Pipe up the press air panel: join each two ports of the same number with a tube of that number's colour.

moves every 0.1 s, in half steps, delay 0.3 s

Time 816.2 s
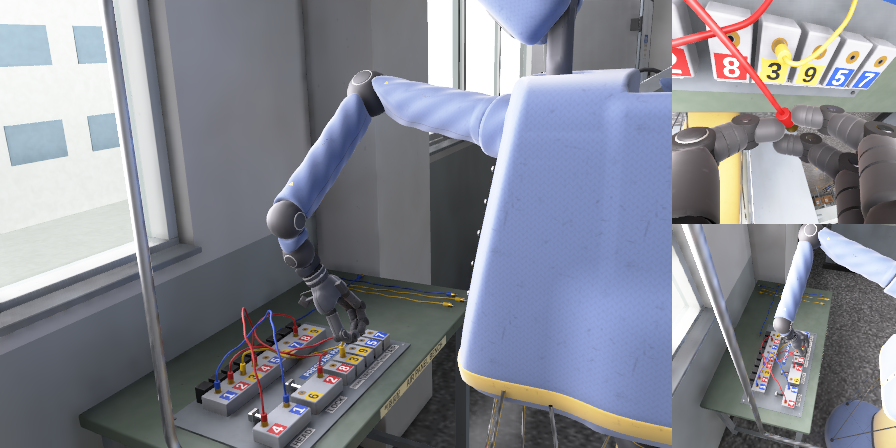C516 R506664584545589502539478589000t500489658i515515661m485500658e531520643

R438412521504522532500
R429414526506520534500
R425420528508520533500
R417428530508520533500e542472508
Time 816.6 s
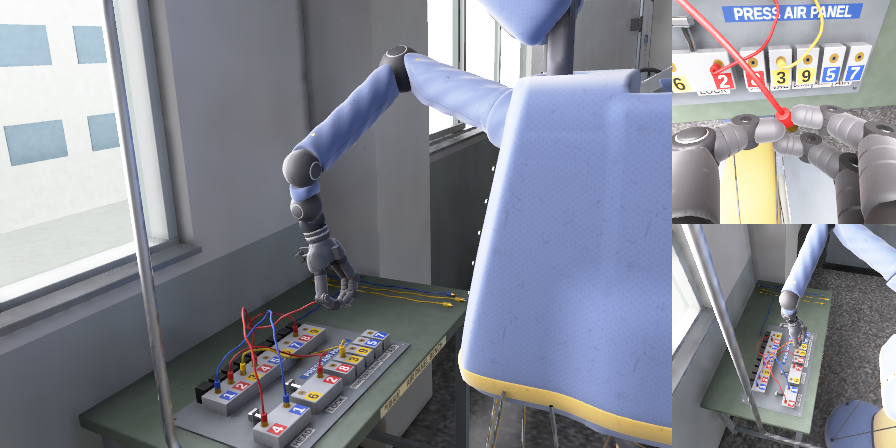C516 R495644587522598496561490579000t500489658i515515661m485500657e551508652

R409442530507518529500e521480502
R400460529508516527500e499494498
R392478529507514523500e481506493
R389496528506512519500e465516490
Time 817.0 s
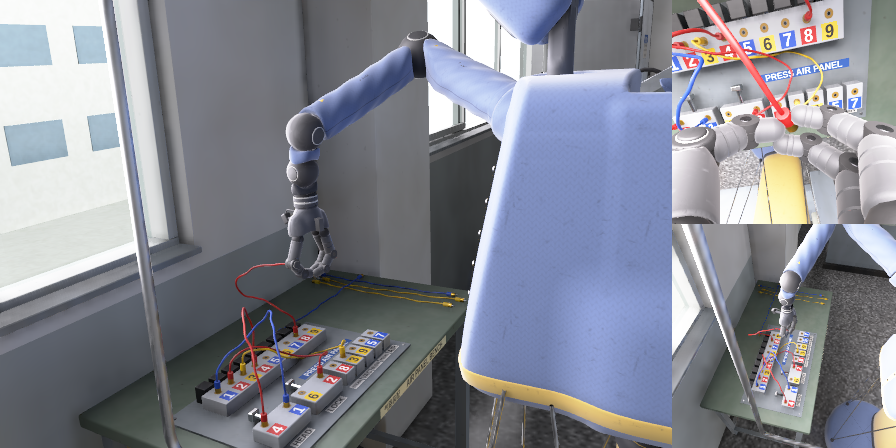C516 R476628595498600500573502569000t500489658i515515661m485500657e560501653

R389510526503510518500e456522486
R389516526503510516500
R392520523505510515500
R394524522505510515500
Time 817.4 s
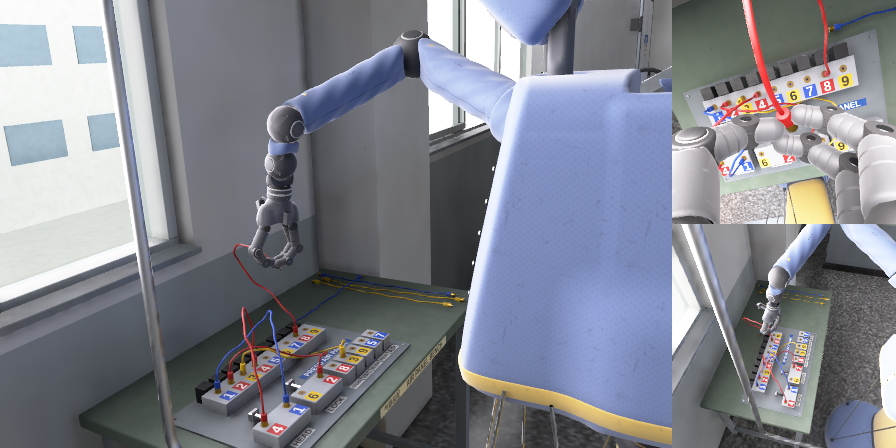C516 R450627601483599504578511561000t500489658i515515661m485500657e552502650

R396536522504510513500e443540480
R414558520504508511500e447550483
R435584514504506511500e450566488
R464602507502504508500e463570495
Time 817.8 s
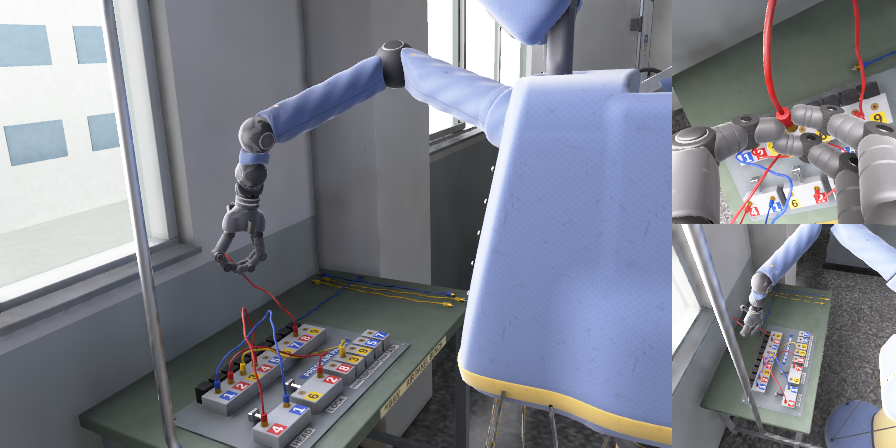C516 R426632607475596508582517555000t500489658i515515661m485500657e539509645

R488610502
R503610495
R515606489
R531592480
